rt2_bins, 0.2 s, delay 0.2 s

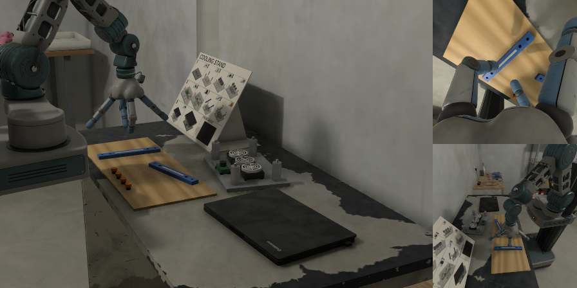R 416 254 107, 0 0 -100, -18 -98 0, 42, tips 0 -30 158, 124 0 138, 0 30 157, -124 0 138. Base. Camera -310 -1392 641, 51 80 -32, 84 -54 1

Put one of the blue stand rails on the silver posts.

0 128 128 104 128 130 128 189 128 128 128 128 128 128 128 128 128 128 128 128 128 128 128
